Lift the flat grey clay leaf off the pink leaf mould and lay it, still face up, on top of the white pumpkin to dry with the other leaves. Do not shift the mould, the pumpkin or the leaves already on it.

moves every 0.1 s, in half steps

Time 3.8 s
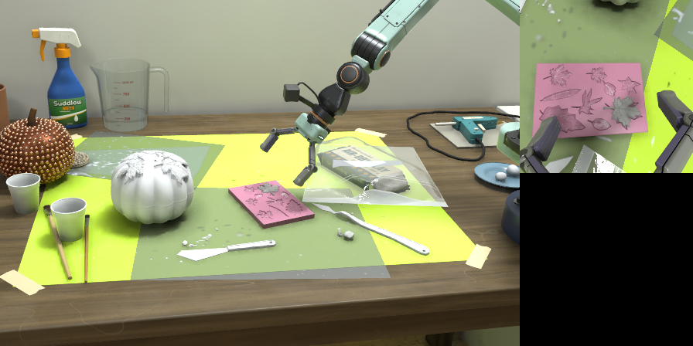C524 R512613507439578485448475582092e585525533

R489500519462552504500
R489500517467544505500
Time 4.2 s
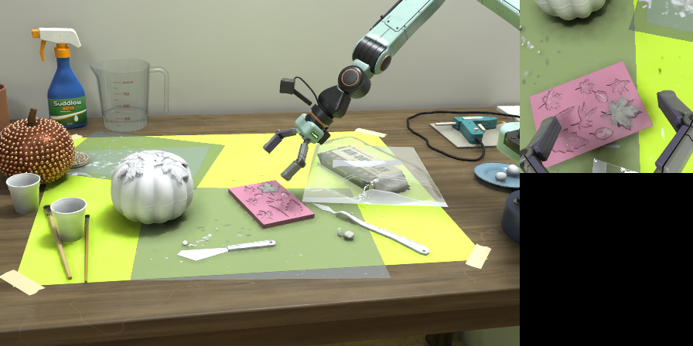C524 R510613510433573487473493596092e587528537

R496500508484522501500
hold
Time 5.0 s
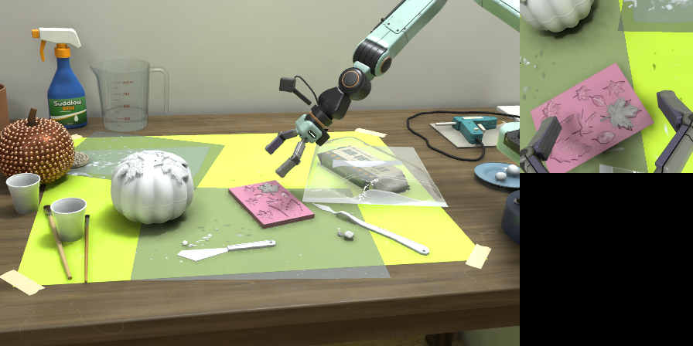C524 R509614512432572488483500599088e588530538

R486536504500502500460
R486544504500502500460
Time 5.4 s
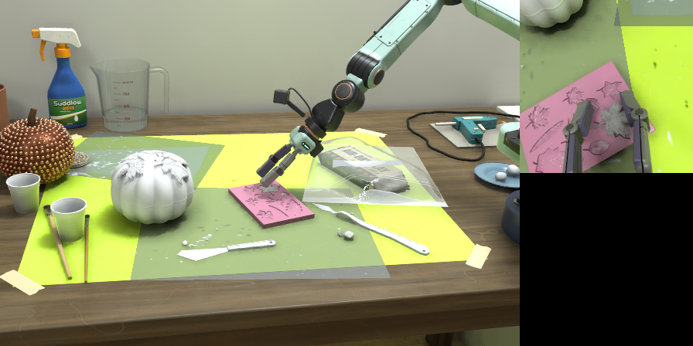C524 R507620512431572489484500599032e585536538

R497522499
R500514500
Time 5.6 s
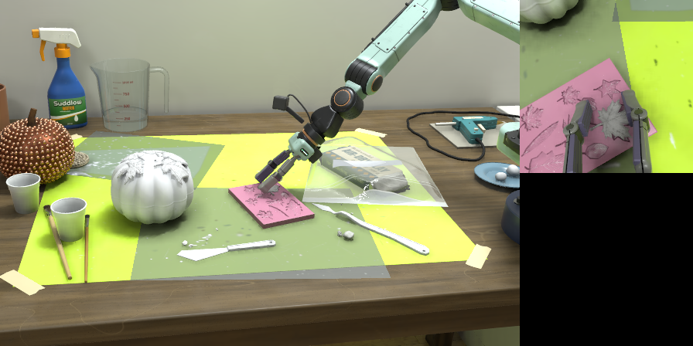C524 R507622512431572489485500599032e584538538

hold
hold
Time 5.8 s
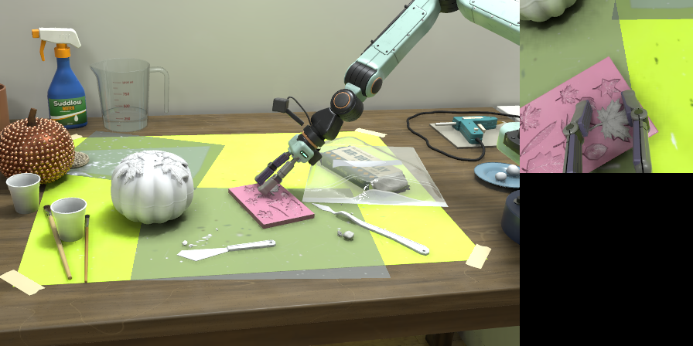C524 R507623512431572489485500599032e584538538

hold
R500500500500500500490
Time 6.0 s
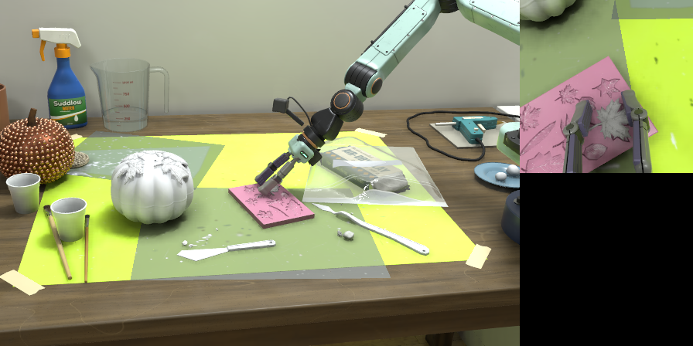C524 R507623512431572490485500599032e584538538

hold
hold
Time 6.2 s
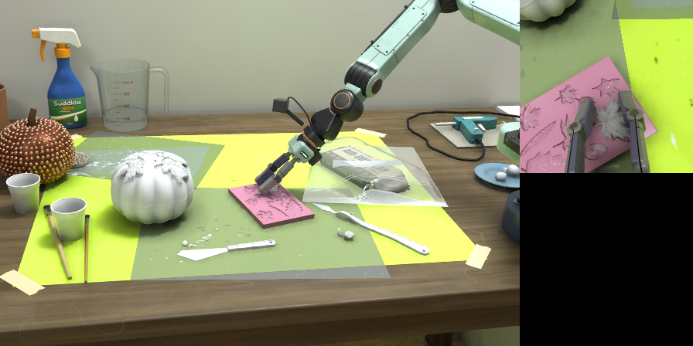C524 R507623512431572490485500599026e584538538

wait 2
R500496500
R500492500
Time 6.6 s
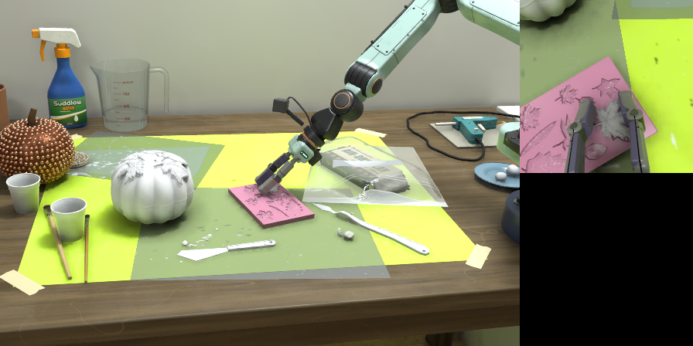C524 R507623512431572490485500599026e584538538

R500482500
R500474500
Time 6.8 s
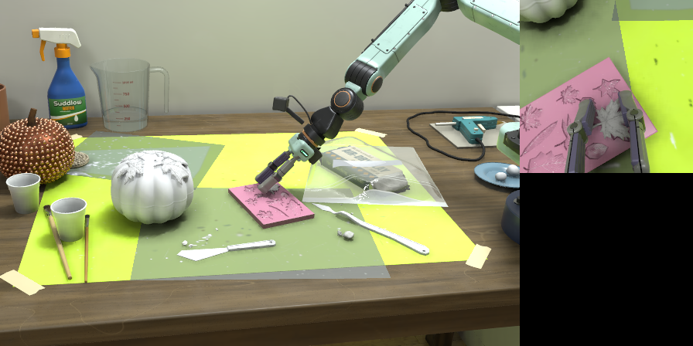C524 R507622512431572490485500599026e584537538

R500466500
R500466500
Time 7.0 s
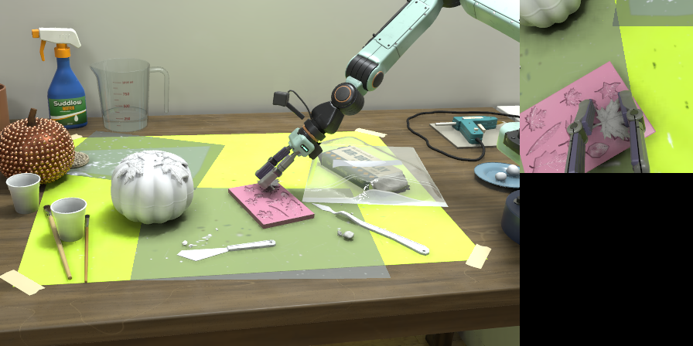C524 R507619512431572490485500599026e585535538

R500476500
R500488500
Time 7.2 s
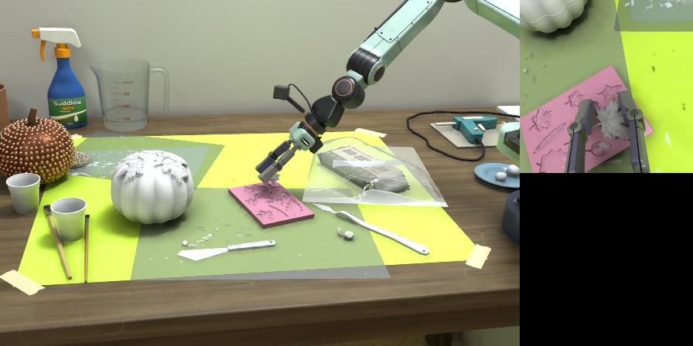C524 R507617512431572489485500599026e586533538

hold
hold
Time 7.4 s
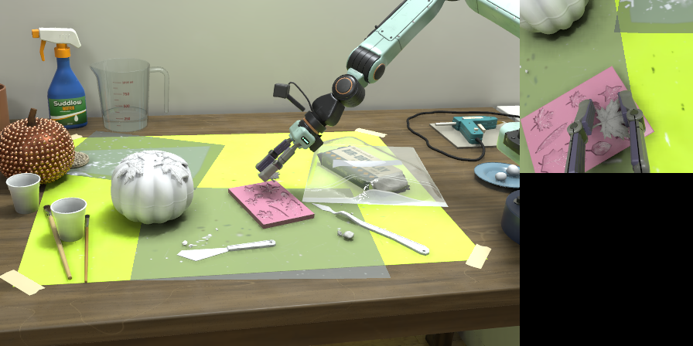C524 R507616512431572489485500599026e586533538

hold
R496482498500502500500
R489462495
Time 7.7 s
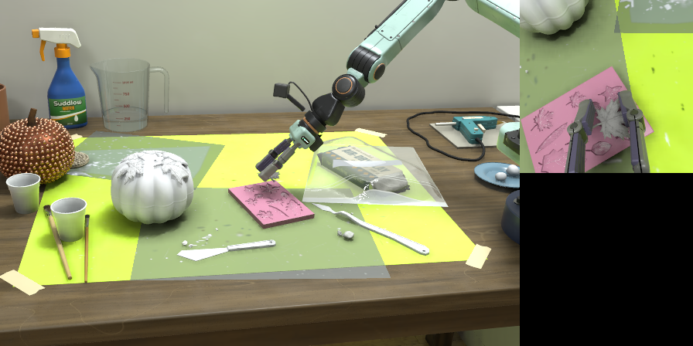C524 R507616512431572490485500599026e586533538

R475438488500504500500
R459424482500504500500
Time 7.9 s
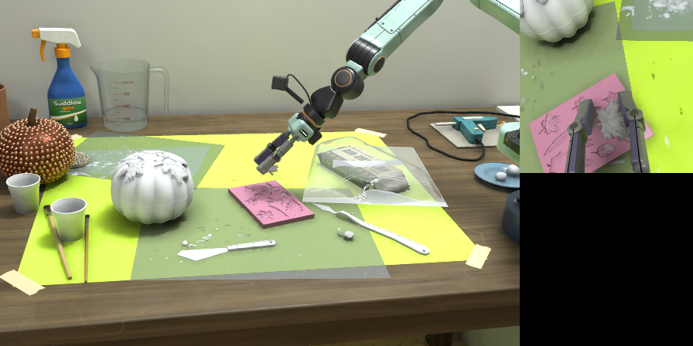C524 R506613512431572490486500599026e586529536

R438418472501506502500
R424422464499506503500
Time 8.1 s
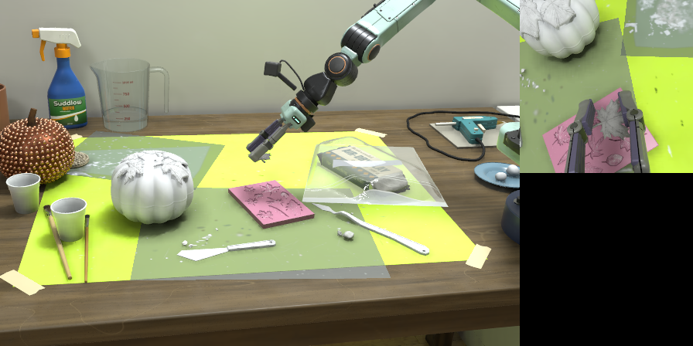C524 R501604510431572491487500599026e585526533

R408430455499506503500
R401442453499506503500
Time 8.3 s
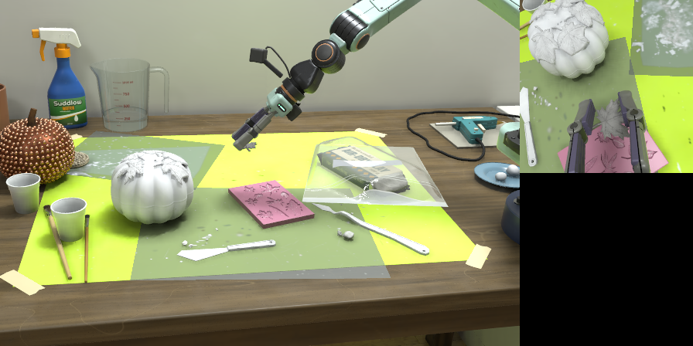C524 R494598506430571492489500599026e581525529

R395456450499506503500
R391470448499506503500
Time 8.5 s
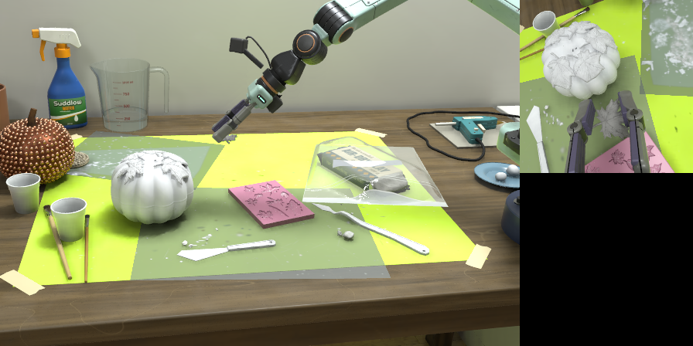C524 R485594502430571494491500600026e576526523

R388484447499506503500
R389498449499506503500
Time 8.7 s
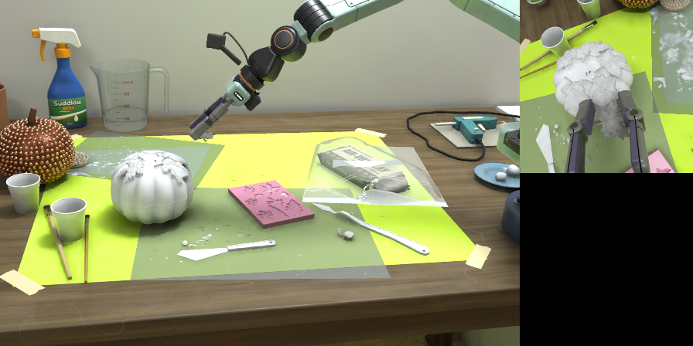C524 R478592499429570494492500600026e570530517

R400512454
R416526460
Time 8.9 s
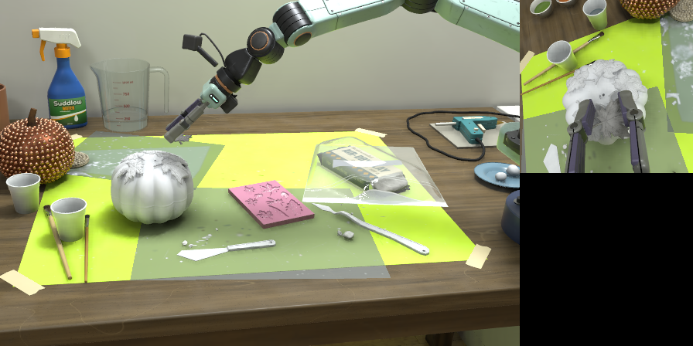C524 R466593494429570495494501600026e564536508

R438532469
R458532480
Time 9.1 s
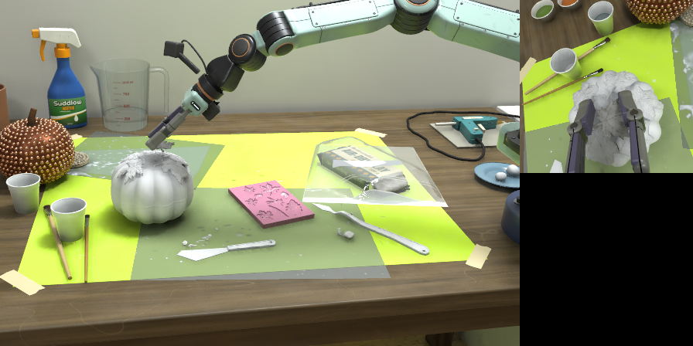C524 R460595491429570495494501600026e560543501

R476526489
R488518496
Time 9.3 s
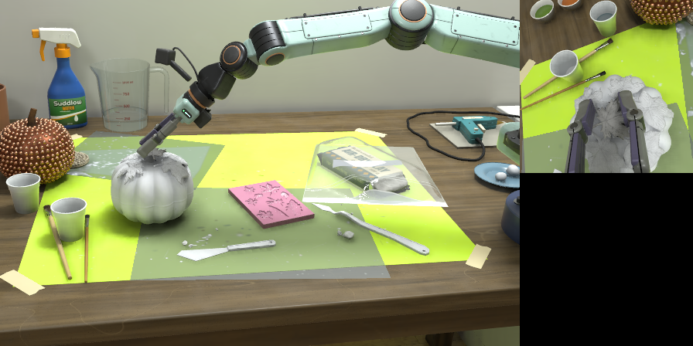C524 R458597489428570496494500600026e558547497

R497512499
R500506500
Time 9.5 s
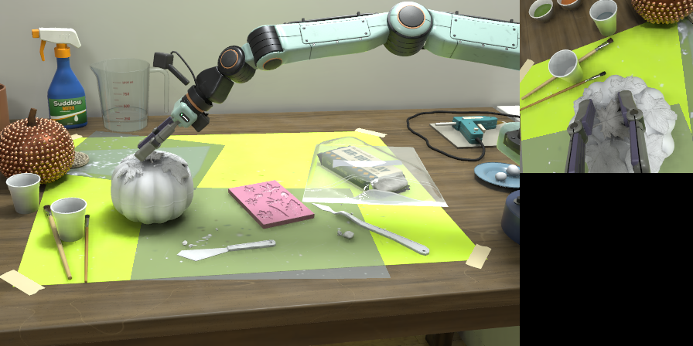C524 R457599489428570496494500600026e558548496

hold
hold
R500500500500500500513
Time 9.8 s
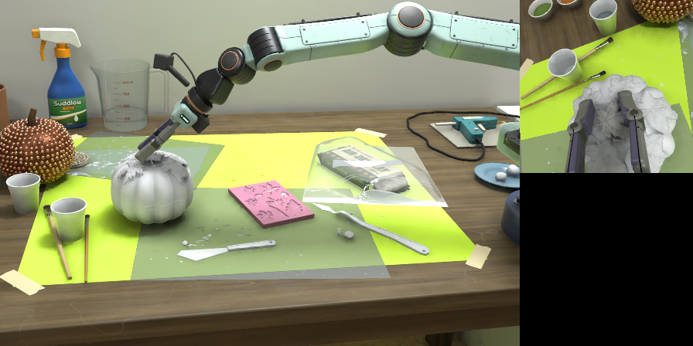C524 R457599489428570496494500600026e558548496

hold
hold
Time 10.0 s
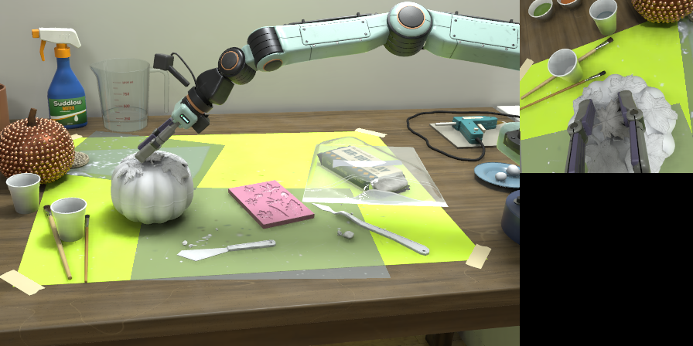C524 R457599489428570496494500600028e558548496

hold
hold
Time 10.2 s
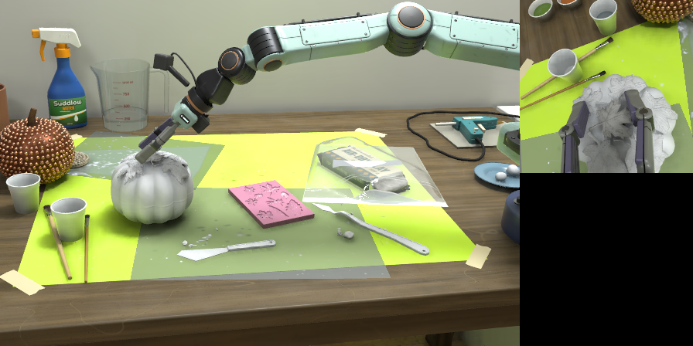C524 R457599489428570496494500600039e558548496

hold
R500498500
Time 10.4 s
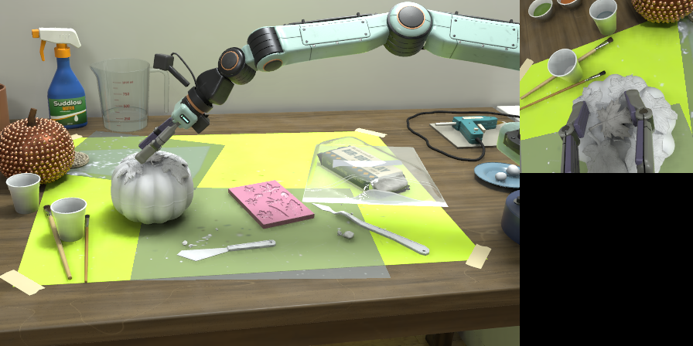C524 R457599489428570496494500600039e558548496

R500488500
R503474501500500500540
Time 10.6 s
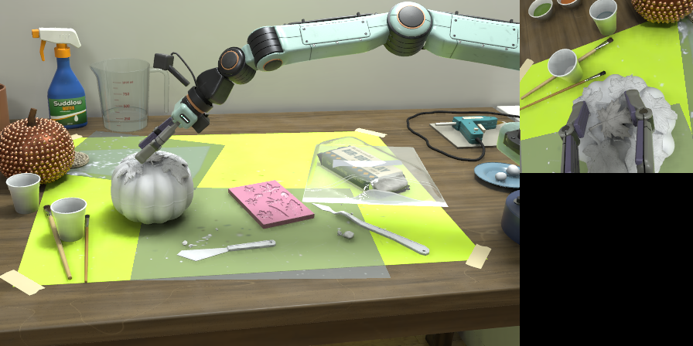C524 R457599489428570496494500600039e558548496

R510452501500500500540
R523432502500500500540
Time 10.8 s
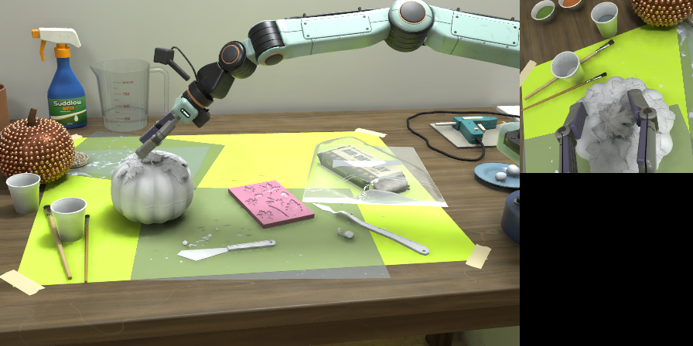C524 R457597489428570496494500600044e558546497

R545416503500500500540
R565410505
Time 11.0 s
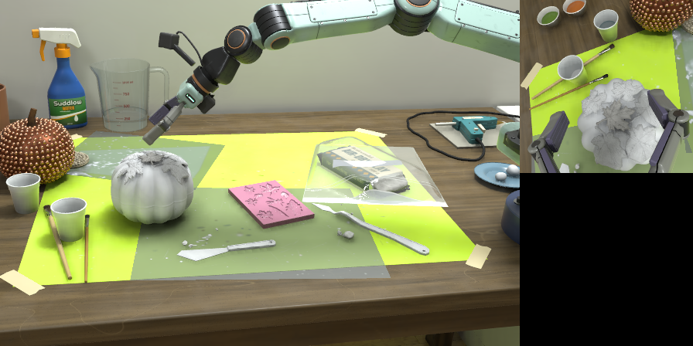C524 R460589489428569496494500600088e561539501

R573424505
R566446502
